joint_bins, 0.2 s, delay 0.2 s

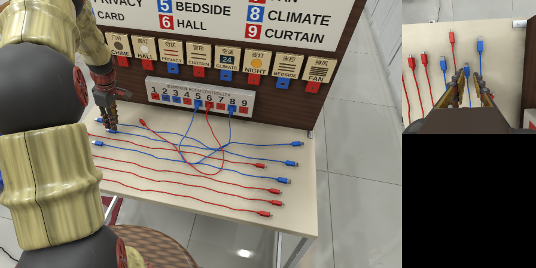R joints -23 42 29 72 11 33 -72, 642 291 52, 1 12 -99, 100 -8 0, 23. Torso joints 313. Camera -42 -175 820, 66 12 -74, 17 -99 -1

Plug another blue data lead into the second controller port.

128 129 129 128 128 126 128 45 128
